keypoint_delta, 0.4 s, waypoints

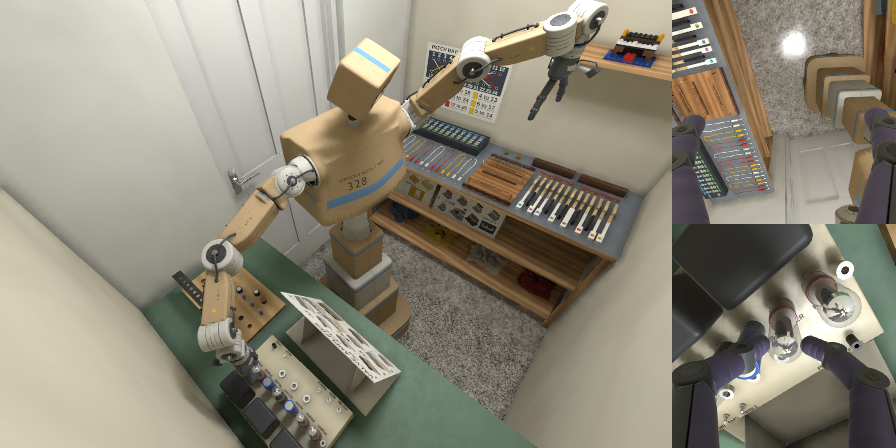R -341 1069 346, 3 100 4, -13 -4 99, 24, tips 0 -20 145, 0 21 146. L 592 532 908, 0 100 0, -79 0 -62, 126, tips 0 75 146, 0 -74 147. Base. Camera 1227, -5 74 67, 100 7 0

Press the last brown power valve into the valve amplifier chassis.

R499500500502500484498499516t500492500i500507500 L498499499501500501501500501 B500500500
